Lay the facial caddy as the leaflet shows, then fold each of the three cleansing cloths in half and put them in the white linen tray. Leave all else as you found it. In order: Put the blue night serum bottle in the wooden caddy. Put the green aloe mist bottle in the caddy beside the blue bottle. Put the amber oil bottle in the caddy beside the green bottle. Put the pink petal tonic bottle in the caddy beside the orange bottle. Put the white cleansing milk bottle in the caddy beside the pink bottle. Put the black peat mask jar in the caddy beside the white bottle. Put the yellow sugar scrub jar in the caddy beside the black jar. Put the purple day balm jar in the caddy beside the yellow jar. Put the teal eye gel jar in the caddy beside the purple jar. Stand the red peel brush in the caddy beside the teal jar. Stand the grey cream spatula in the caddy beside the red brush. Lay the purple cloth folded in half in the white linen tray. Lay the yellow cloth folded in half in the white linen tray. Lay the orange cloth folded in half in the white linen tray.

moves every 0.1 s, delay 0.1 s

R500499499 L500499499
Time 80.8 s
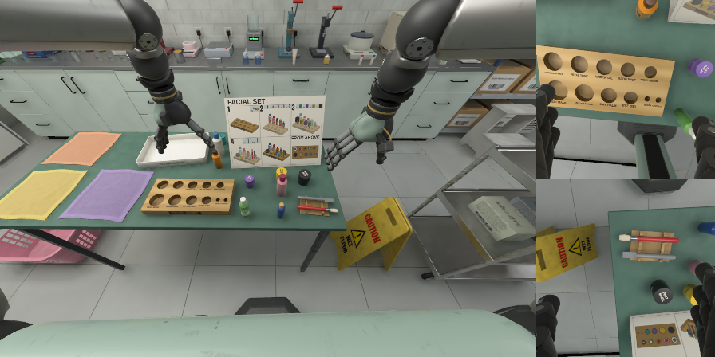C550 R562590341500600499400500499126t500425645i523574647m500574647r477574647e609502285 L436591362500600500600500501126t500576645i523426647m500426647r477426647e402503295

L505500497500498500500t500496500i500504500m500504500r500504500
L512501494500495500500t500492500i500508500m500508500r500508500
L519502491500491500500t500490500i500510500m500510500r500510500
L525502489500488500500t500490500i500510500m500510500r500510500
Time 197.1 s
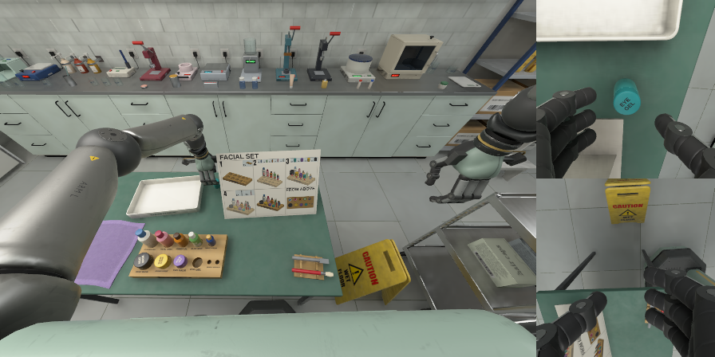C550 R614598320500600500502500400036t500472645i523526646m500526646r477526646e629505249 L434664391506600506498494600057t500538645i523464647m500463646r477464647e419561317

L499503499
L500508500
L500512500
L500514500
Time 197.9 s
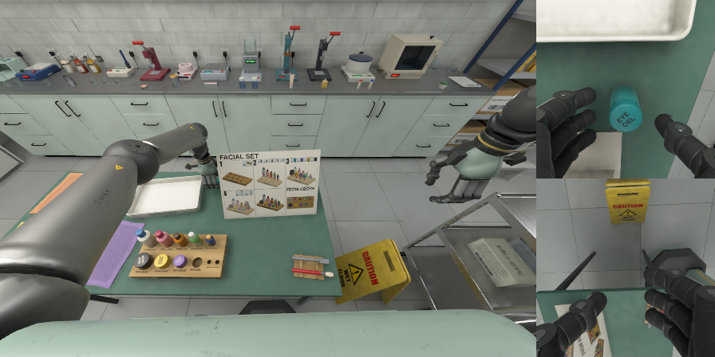C550 R614598320500600500502500400036t500472645i523526646m500526646r477526646e629505249 L435673392507600506498494600057t500538645i523464647m500463646r477464647e427569317

hold
hold
L499499498
Lt500498500i500502500m500501500r500502500
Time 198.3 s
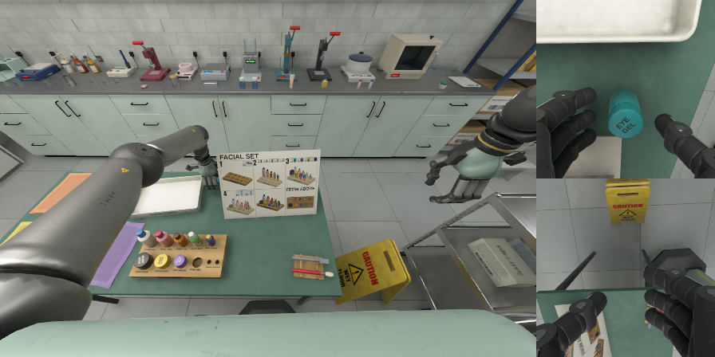C550 R614598320500600500502500400036t500472645i523526646m500526646r477526646e629505249 L434674392507600506498494600057t500538645i523464647m500463646r477464647e427570317

Lt500495500i500505500m500505500r500505500
Lt500491500i500509500m500508500r500509500
Lt500489500i500511500m500511500r500511500
Lt500488500i500511500m500512500r500511500
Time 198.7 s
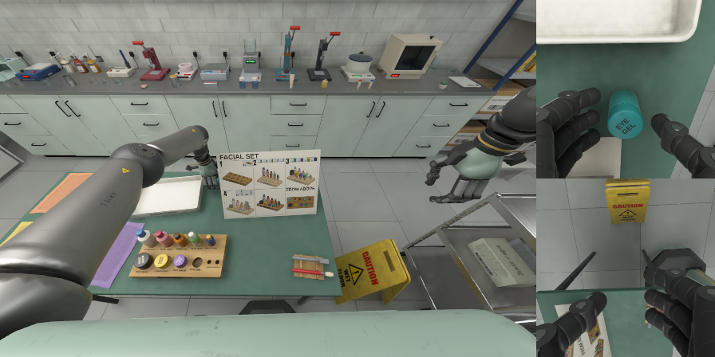C550 R614598320500600500502500400036t500472645i523526646m500526646r477526646e629505249 L434675392506600506498494600047t500533645i523469647m500469646r477469647e428570317

Lt500497499i500502499m500501500r500502499
Lt500492498i500504499m500503500r500504499
Lt500498500i500503500r500503500
Lt500499500i500501500m500501500r500501500
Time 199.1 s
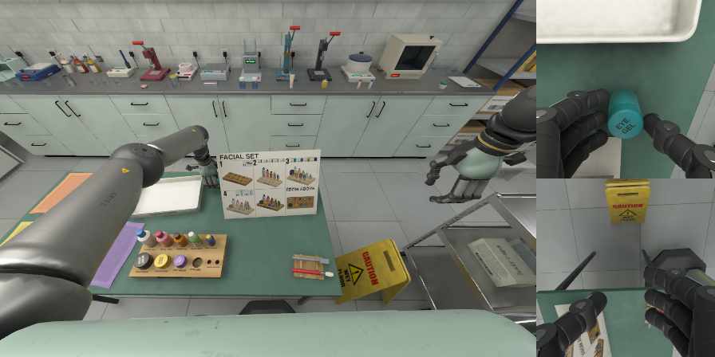C550 R614598320500600500502500400036t500472645i523526646m500526646r477526646e629505249 L434675392506600506498494600032t500524644i523476646m500475646r477476646e428570317

Lt500495498i500502499m500503499r500502499
Lt500488496i500504498m500506498r500504498
Lt500487495i500505498m500507498r500505498
Lt500488497i500505499m500509498r500505499
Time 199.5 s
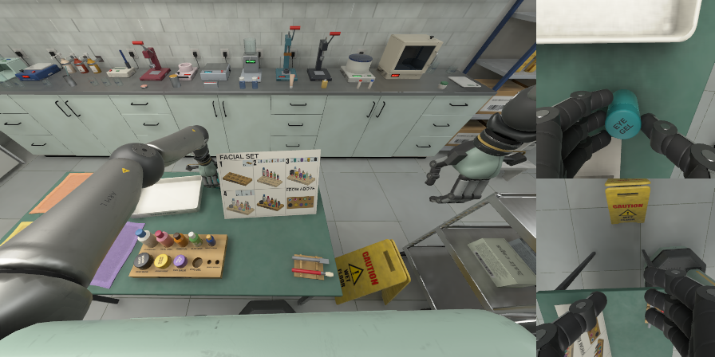C550 R614598320500600500502500400036t500472645i523526646m500526646r477526646e629505249 L434675392506600506498494600029t500520643i523481645m500474646r477481645e428570317

Lt500491498m500512498
Li500503500m500514497r500503500
Lm500515496
Lt500493498m500512497
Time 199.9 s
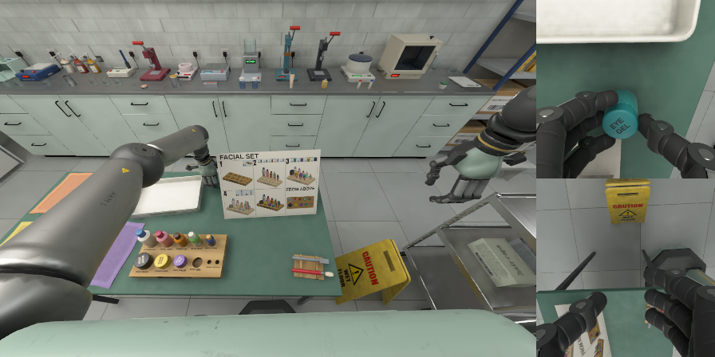C550 R614598320500600500502500400036t500472645i523526646m500526646r477526646e629505249 L434674392506600506498494600028t500519643i523484644m500473647r477484644e428570317

L500498497t500495499i500499501m500510498r500499501
L500491497t500497499i500498501m500509498r500498501
L499482497t500498500i500497501m500508498r500497501
L498473497t500499500
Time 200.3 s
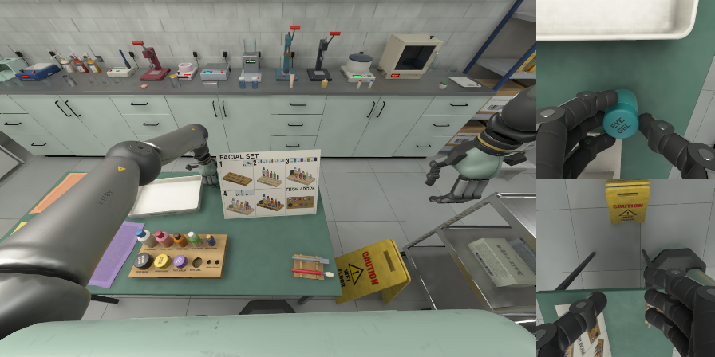C550 R614598320500600500502500400036t500472645i523526646m500526646r477526646e629505249 L435672392506600506498494600029t500520644i523484645m500473647r477484645e426569317

L498470495t500500501i500498501m500507499r500498501
L494470487i500498501r500498501
L491473479t500499500
L492483470m500505499
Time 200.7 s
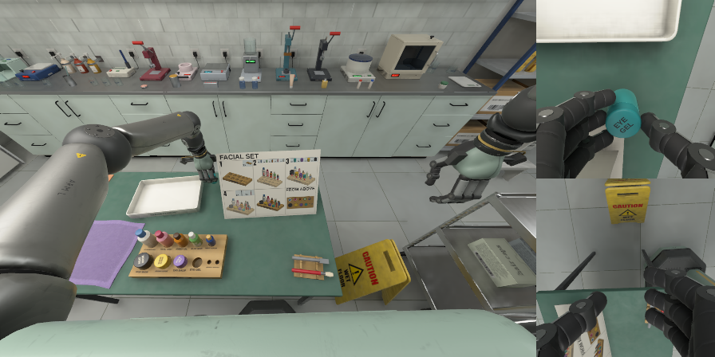C550 R614598320500600500502500400036t500472645i523526646m500526646r477526646e629505249 L433660389506600507498493600030t500523645i523481646m500475647r477481646e415559316

L494490464t500499499i500499500m500504499r500499500
L498491461i500498500r500498500
L501489461e470488483
L503489462
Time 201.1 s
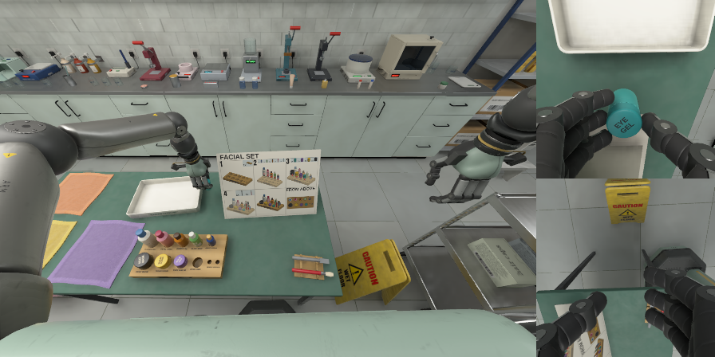C550 R614597320500600500502500400036t500472645i523526646m500526646r477526646e630505249 L432655374506600507498493600030t500523645i523480646m500475647r477480646e397552309

L503489462t500496499i500501500m500505499r500501500
L504489462t500493498i500503499m500506498r500503499
L504489462499499500500t500492497m500507498
L503489462499495500500t500493498
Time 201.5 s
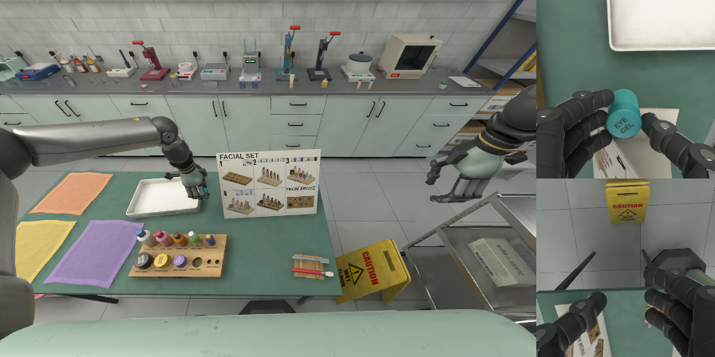C550 R614597320500600500502500400036t500472645i523526646m500526646r477526646e629505249 L433650358506600507498493600029t500522645i523481646m500475647r477481646e386547301

L504489462499490499500t500495499
L506492463498487499500t500496499
L508495463498485499500e490498490
L509497465498484499500t500496499m500506499r500500501
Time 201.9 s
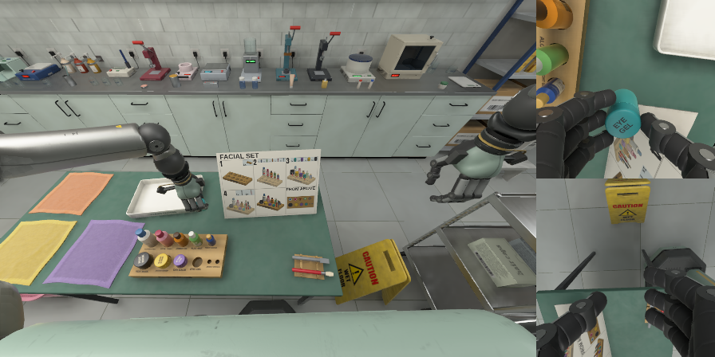C550 R614597321500600500502500400036t500472645i523526646m500526646r477526646e630505249 L435646342506600506482495598029t500522644i523482645m500475647r477482645e378546295

L510498466498484499500i500499501
L511500467498484499500t500497500
L511500468498484499500t500498500m500506499r500499500
L511501466498483499500t500499500i500499500m500505499
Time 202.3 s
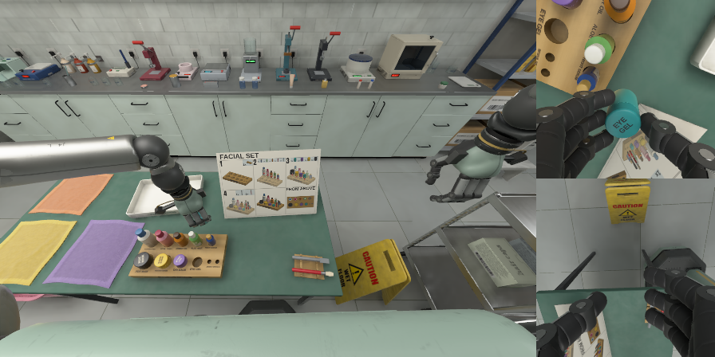C550 R614597321500600500502500400036t500472645i523526646m500526646r477526646e629505250 L440645327506600505458498591030t500522645i523481646m500475647r477482646e375547291

L509501467499484499500r500498500
L507503465499484499500m500504499e499503498
L504505462498484499500t500499499i500499500e498504497
L499508462498487499500e494506493
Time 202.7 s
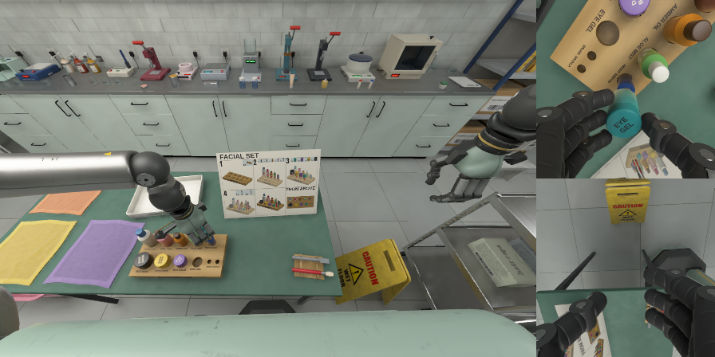C550 R614597321500600500502500400036t500472645i523526646m500526646r477526646e629505250 L443647312506600505437500578030t500523645i523480646m500475647r477480646e373549290

L493511463499490500500
L487517471499494500500t500497499m500505499
L482522480t500494499i500502500m500506499r500502500
L482524489t500493498i500503499m500507498r500503499
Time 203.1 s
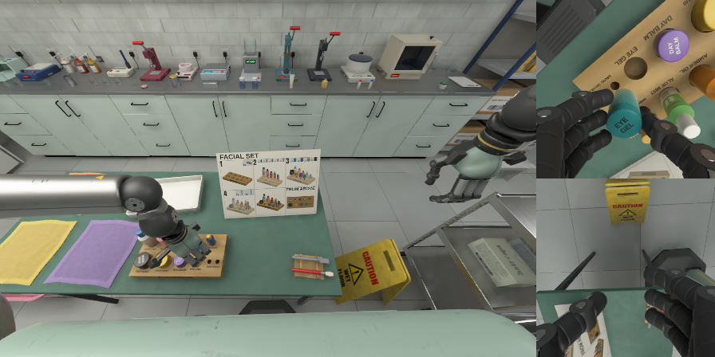C550 R614597321500600500502500400036t500472645i523526646m500526646r477526646e629505250 L440653299505600504428501569030t500523645i523480646m500476647r477480646e369553285

L484524494
L490519497t500495499i500501500r500501500
L495515498t500497499m500506498r500499500
L499508499t500498500i500499501m500505499
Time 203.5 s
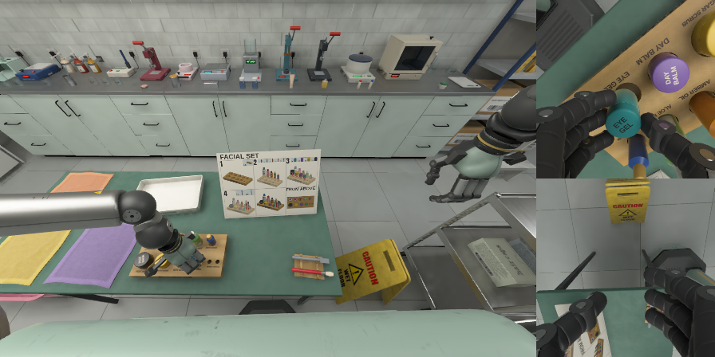C550 R614597321500600500502500400036t500472645i523526646m500526646r477526646e630505250 L434664297506600503428502569029t500522645i523482646m500475647r477482646e365559278

hold
Lt500499500i500499500r500499501
L500499499501500500500i500499500m500504499
hold
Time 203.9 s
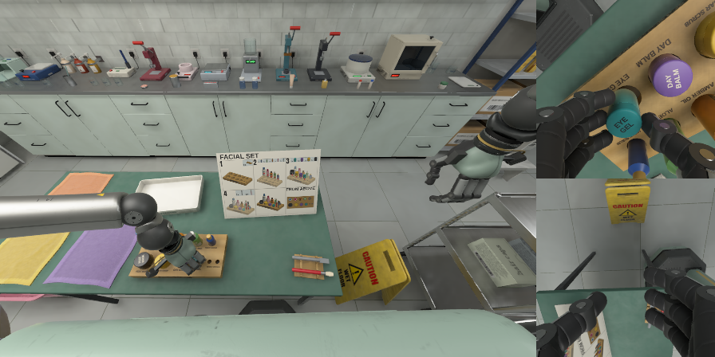C550 R614597321500600500502500400036t500472645i523526646m500526646r477526646e629505250 L434664297505600504428501569030t500523645i523481646m500475647r477481646e365559278

Li500499500r500499500
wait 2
Lt500499500
L500500500
hold
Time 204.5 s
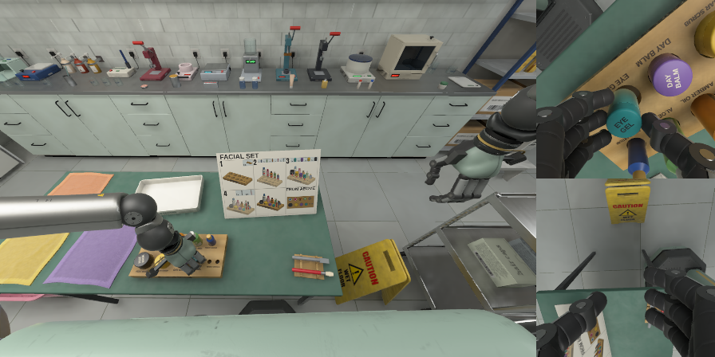C550 R614597321500600500502500400036t500472645i523526646m500526646r477526646e629505250 L434664297505600504428501569030t500523645i523480646m500475647r477480647e365559278

hold
hold
L500500499502500500500
L499501498504500501500t500498499
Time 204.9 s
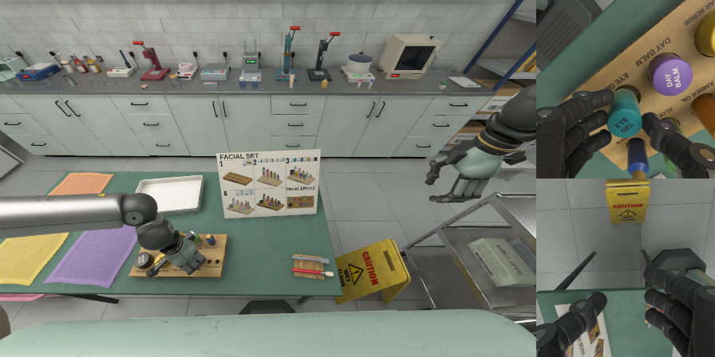C550 R614597321500600500502500400036t500472645i523526646m500526646r477526646e629505250 L434664297505600505428501569030t500524646i523480646m500475647r477480647e365560278

L498501498504500502500
L499501499504500502500
L499502499
L499503499t500497499r500501500
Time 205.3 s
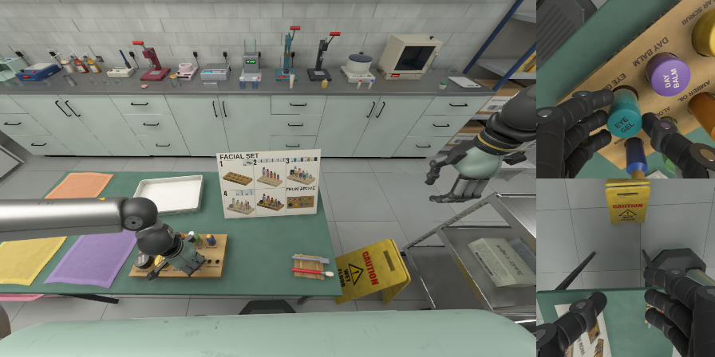C550 R614597321500600500502500400036t500472645i523526646m500526646r477526646e629505250 L434665297503599510428495569030t500523645i523480646m500475647r477480647e365561278

L499503499t500496499i500501500m500504499
L500503499
L500503499
L500503499
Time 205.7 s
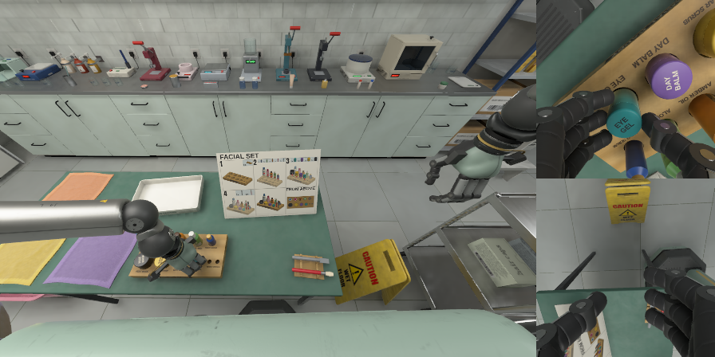C550 R614597321500600500502500400036t500472645i523526646m500526646r477526646e629505250 L434667297503599510428495569030t500523645i523481646m500475647r477480646e365561278

L500502499t500497499
Lt500498499i500499500
Lr500499500
Lm500503499
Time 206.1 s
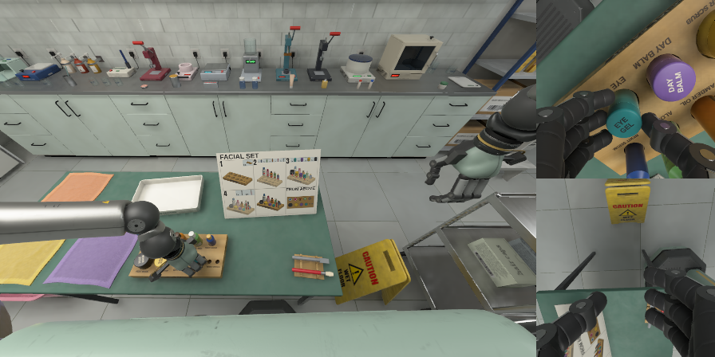C550 R614597321500600500502500400036t500472645i523526646m500526646r477526646e629505250 L434668297503599510428495569030t500523645i523480646m500475647r477480646e366562278

L499500499t500497499m500504499
L499502499t500495499i500501500m500505499r500501500
L500504499t500494499i500502500m500506499r500502500
L500505499
L500506499t500496499m500506499
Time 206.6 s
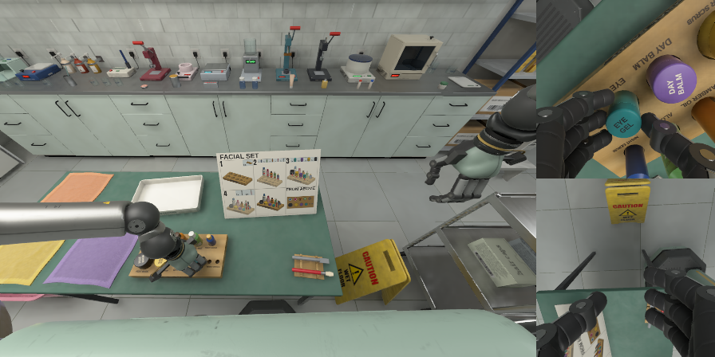C550 R614597321500600500502500400036t500472645i523526646m500526646r477526646e629505250 L434669297503599510428495569029t500522645i523481646m500475647r477480646e366562279

L500506499t500497499m500506499
L500505499t500499500i500499500m500504499
Lm500501500
Lt500499500m500499500r500499500
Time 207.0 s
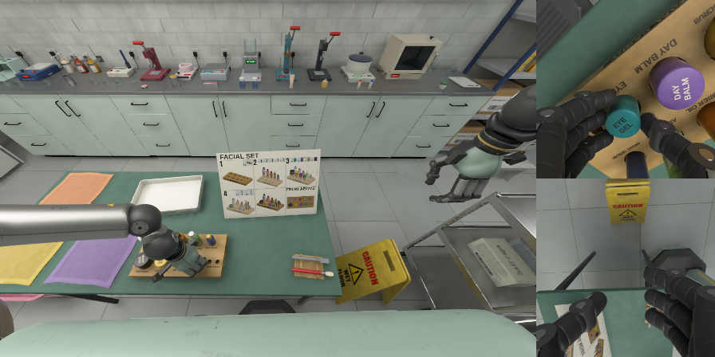C550 R614597321500600500502500400036t500472645i523526646m500526646r477526646e629505250 L434671297503599510428495569030t500522645i523482646m500475647r477482646e366564279

Lt500500499
Lt500501500i500499500m500499500r500498500
Li500498500m500499500r500498500
Lt500503500i500496500m500496500r500496500
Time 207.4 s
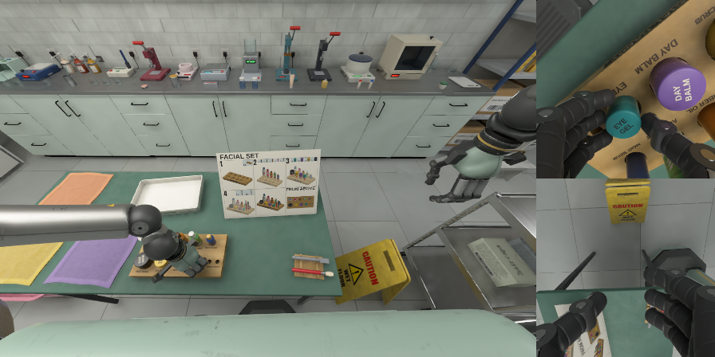C550 R614597321500600500502500400036t500472645i523526646m500526646r477526646e630505250 L434672297503599510428495569033t500523645i523480646m500473648r477480646e366564279

Lt500508500i500492500m500494500r500492500
Lt500510500i500489500m500492499r500489500
Lm500495499
Lm500499499
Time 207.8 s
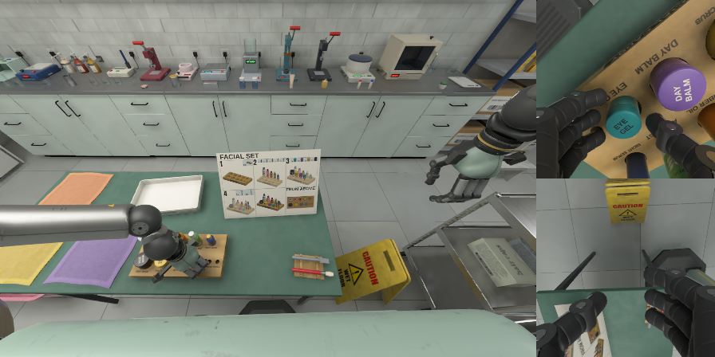C550 R614597321500600500502500400036t500472645i523526646m500526646r477526646e629505250 L434672297503599510428495569048t500531645i523470646m500466647r477470647e366564279

Lm500501500
Lm500502500
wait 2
Rt500498501i500504501m500502501r500504501
Rt500486504i500519503m500514503r500519503
Rt500473505i500546500m500531504r500546500
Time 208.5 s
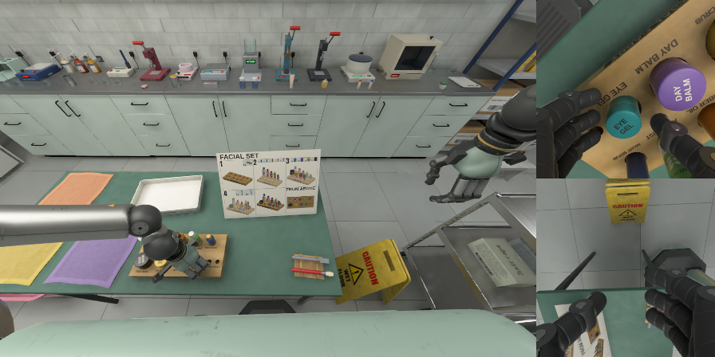C550 R614597321500600500502500400038t500471645i523528647m500527647r477528647e629505250 L434672297503599510428495569048t500533645i523468646m500468647r477468647e366564279

Rt500462501i500559490m500541500r500559490
Rt500465497i500551484m500534496r500551484
Rt500476496m500520496
Rt500486496i500513491r500513491
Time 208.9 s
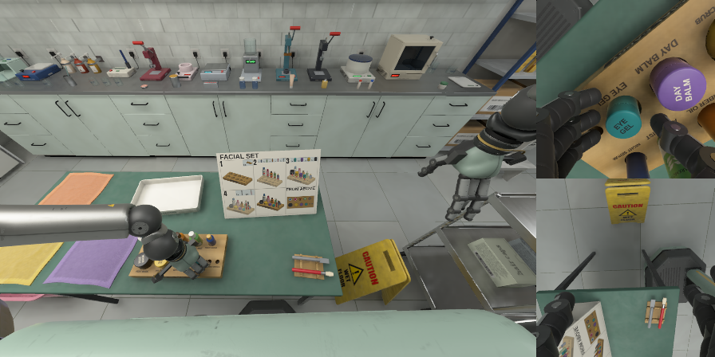C550 R614597321500600500502500400116t500435648i523590639m500569648r477590639e629505250 L434672297503599510428495569048t500533645i523468646m500468647r477468647e366564279

Ri500509492r500509492
Ri500507494r500507494
Rt500501499m500496500 L499495499e501495502
Rt500506500m500493500 L499487499
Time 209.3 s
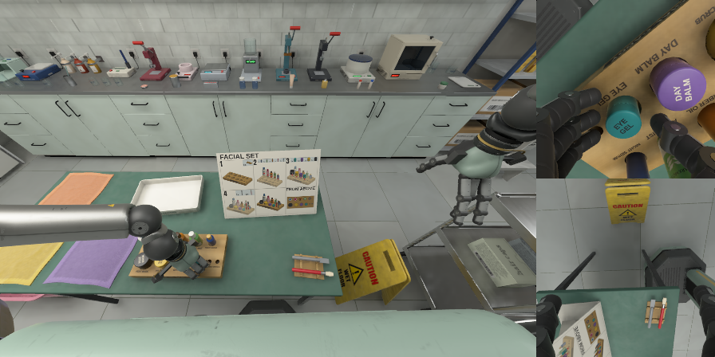C550 R614597321500600500502500400126t500426645i523601630m500574647r477601630e629505250 L434671297503599510428495569048t500533645i523468646m500468647r477468647e366564279

Rt500509500m500490500 L500479499
Rt500510500m500490500 L500473499
Rt500509499m500490499 L499469500
Rt500508499m500490499 L497467500
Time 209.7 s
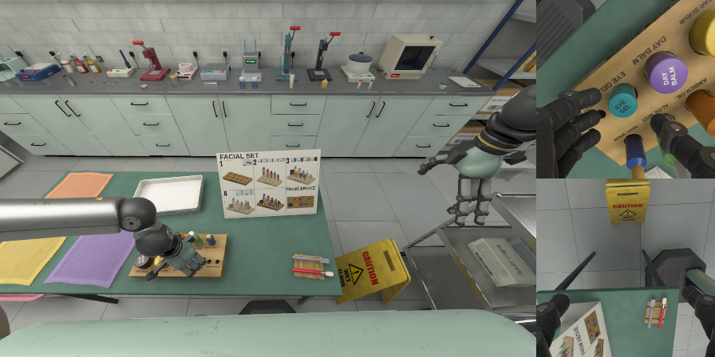C550 R614597321500600500502500400108t500436646i523603629m500562647r477603629e629505250 L434662297503599511428495569048t500534645i523468646m500468647r477468647e365559278

Rt500506500m500490500 L493468500
Rt500506500m500489500 L486471501500502500500
Rt500507500m500489500 L479476503499505500500
Rt500508500m500488500 L474483504499508501500
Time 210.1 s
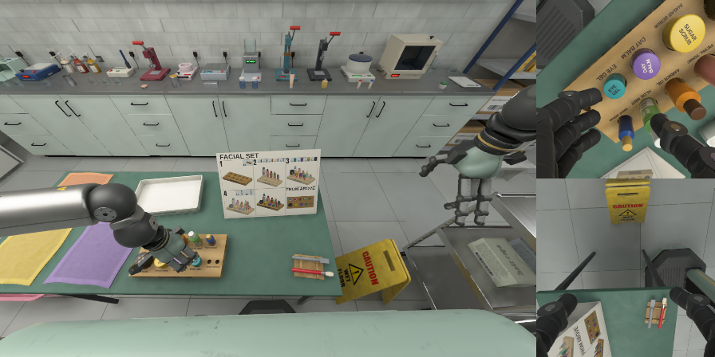C550 R614597321500600500502500400088t500443645i523603629m500549647r477603629e629505250 L429648298504599511430495571048t500534645i523468646m500468647r477468647e361553272

Rt500508500m500488500 L470486505499511501500
Rt500508500m500488500 L469489505498512501500
Rt500509500m500488500 L470490506498513502500
Rt500509500m500488500 L470490508498515502500
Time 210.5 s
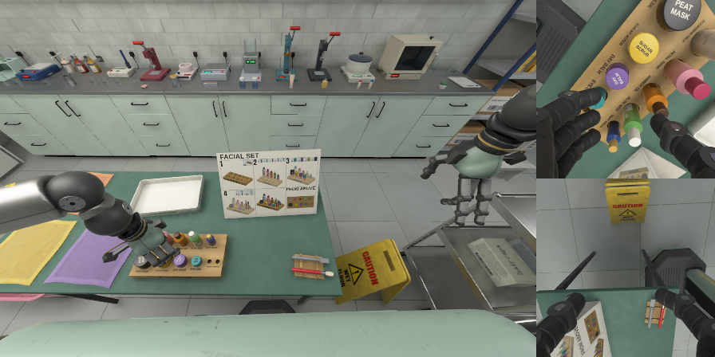C550 R614597321500600500502500400066t500452645i523603629m500535647r477603629e630505250 L417643301504600508442496582048t500534645i523468646m500468647r477468647e356551258

Rt500509500m500488500 L471491511499516502500
Rt500509500m500495500 L471492514499516502500
Rt500510500m500495500 L472493516498516502500
Rt500511500 L473493518498516501500e502494503
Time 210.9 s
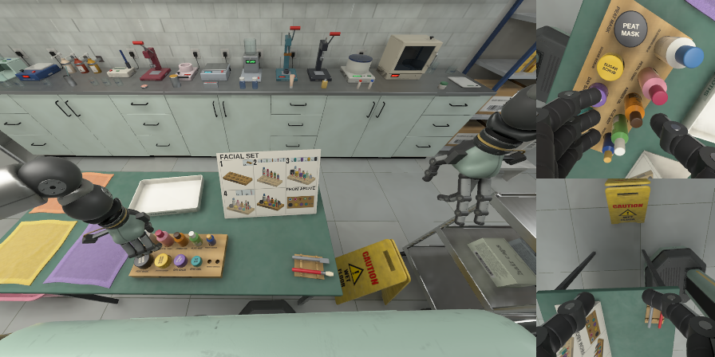C550 R614597321500600500502500400043t500463645i523603629m500524647r477603629e630505250 L402639307503600504466497594048t500534645i523468646m500468647r477468647e354551251

Rt500512500 L475493519498516501500
Rt500506500 L475494520499515502500
Rt500508498i500498502m500487496r500498502 L476495519499513502500
Rt500502499i500500501m500499500r500500501 L478494518499511501500
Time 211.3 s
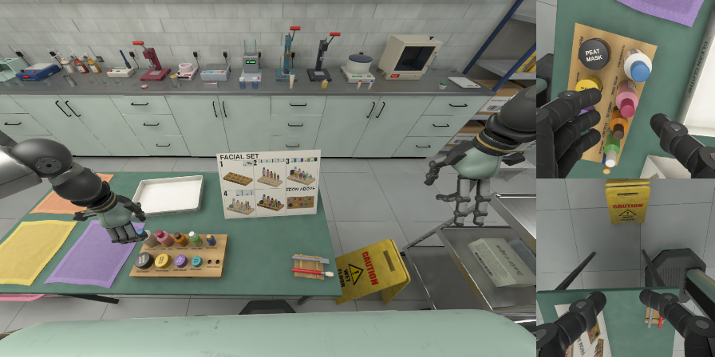C550 R614598321500600500502500400031t500472645i523603629m500521647r477603629e630505250 L393637315502600501486499599048t500534645i523468646m500468647r477468647e355550253

Rt500505500m500502501 L481495515500509501500
L486496511500506501500
L491497507500503501500
Ri500501499r500501499
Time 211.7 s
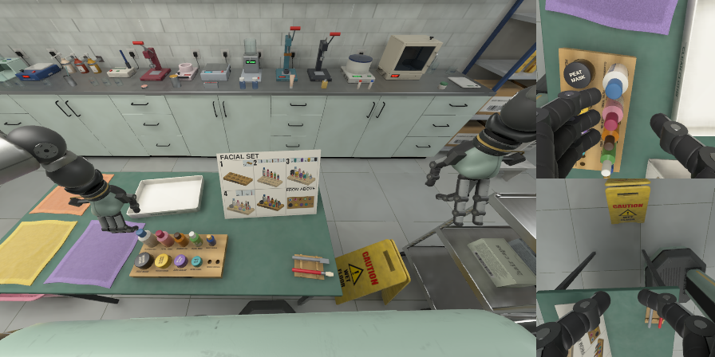C550 R614598321500600500502500400026t500476645i523601630m500520647r477601630e630505250 L385635321501600500498500600048t500534645i523468646m500468647r477468647e356549256

Rm500501500
Ri500502498 L500499499
Rr500502498 L500499499500500500500
hold
L500500499
hold
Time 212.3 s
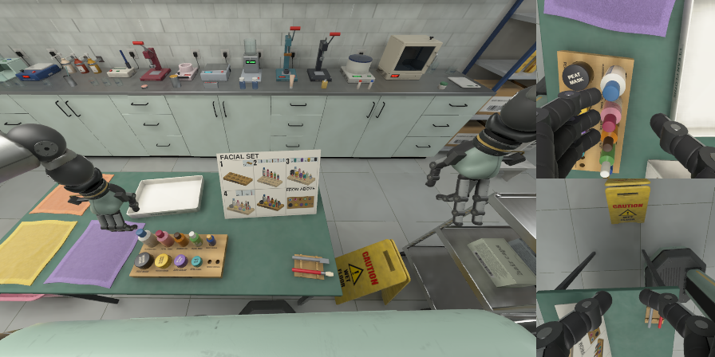C550 R614598321500600500502500400026t500477645i523601631m500521647r477601631e630505250 L385635322500600500498500600048t500534645i523468646m500468647r477468647e356548257

R502500499
hold
hold
hold
B498501500
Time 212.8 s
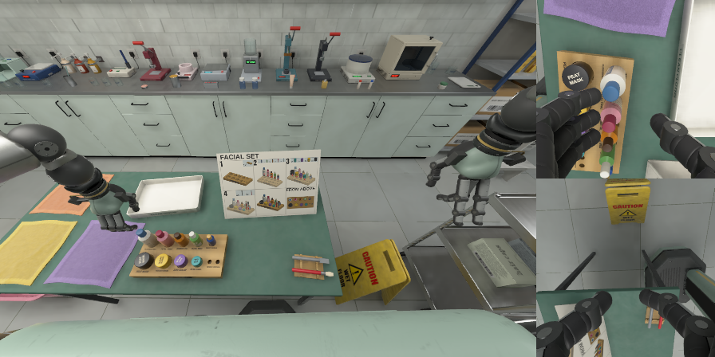C550 R615598321500600500502500400026t500477645i523601631m500521647r477601631e630505250 L385635322500600500498500600048t500534645i523468646m500468647r477468647e356548257

B490503500
B478507500
B467511500
B457514500
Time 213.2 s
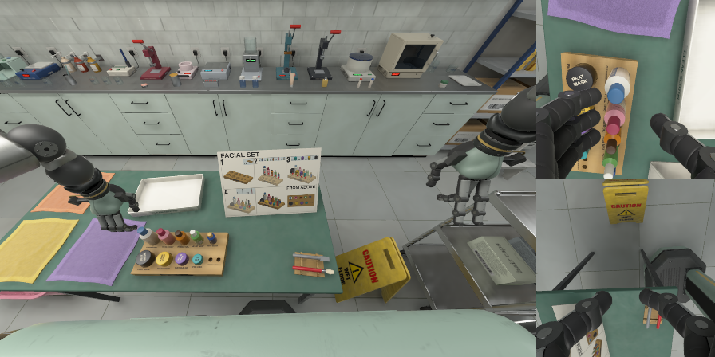C551 R614598320500600499502499400026t500477645i523601631m500521647r477601631e629505245 L385635321500600499498501600048t500534645i523468646m500468647r477468647e354548252

B449516500
B444518500
B439520500
B439520500
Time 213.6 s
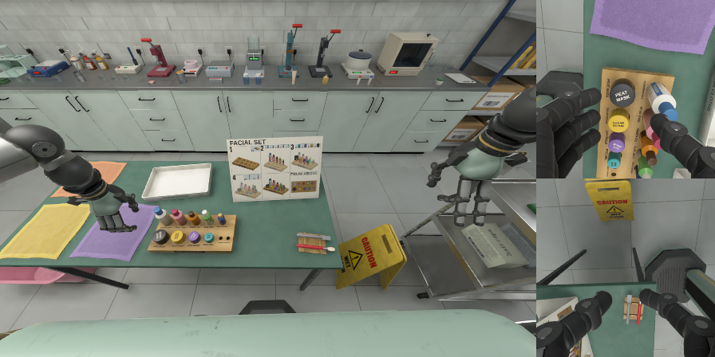C550 R615598320500600500502500400026t500477645i523601631m500521647r477601631e630505249 L385635321500600500498500600048t500534645i523468646m500468647r477468647e355548256

B438520500
B443518500
B448516500
B455514500
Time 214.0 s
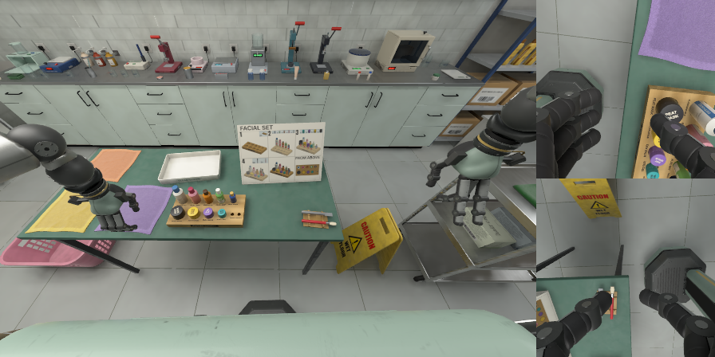C550 R615598321500600500502500400026t500477645i523601631m500521647r477601631e630505251 L385635322501600500498500600048t500534645i523468646m500468647r477468647e356549258

B463512500
B473509500
B485505500
hold
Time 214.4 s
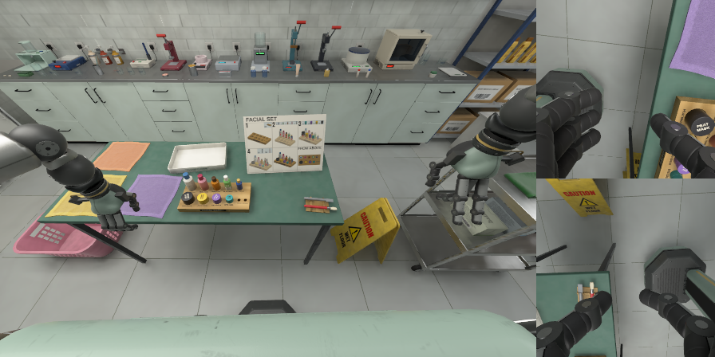C550 R615598322500600500502500400026t500477645i523601631m500521647r477601631e630505252 L385635323501600500498500600048t500534645i523468646m500468647r477468647e356549259

hold
hold
hold
hold
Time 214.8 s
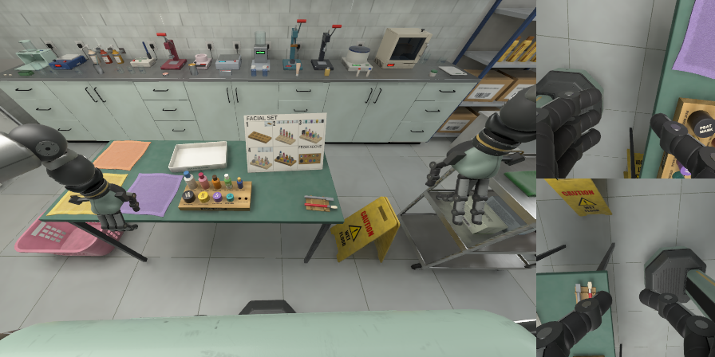C550 R615598321500600500502500400026t500477645i523601631m500521647r477601631e630505250 L385636322500600500498500600048t500534645i523468646m500468647r477468647e356548257

hold
hold
hold
hold
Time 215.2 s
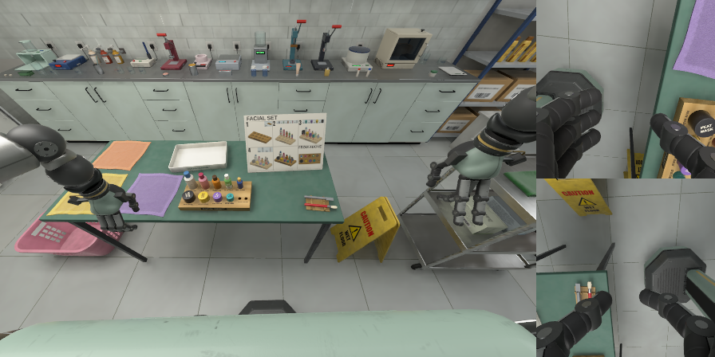C550 R615598321500600500502500400026t500477645i523601631m500521647r477601631e630505250 L385635322500600500498500600048t500534645i523468646m500468647r477468647e356549257

hold
hold
R501499497
R503501497501502502500
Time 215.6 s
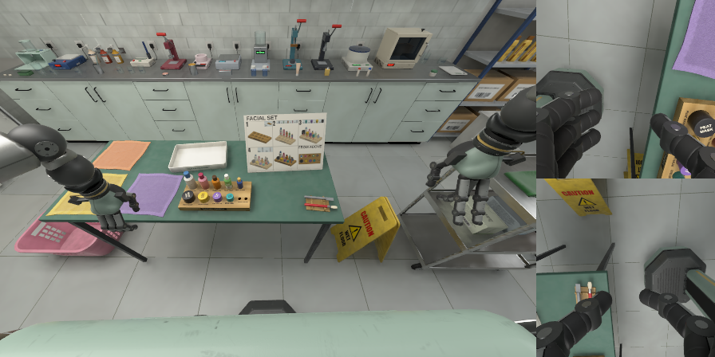C550 R615598321500600500502500400026t500477645i523601631m500521647r477601631e630505250 L385635322500600500498500600048t500534645i523468646m500468647r477468647e356548257

R506503498502504503500
R509506498502505504500e506508493
R511508497502506505500e507510492
R511510497502507507500e510515489
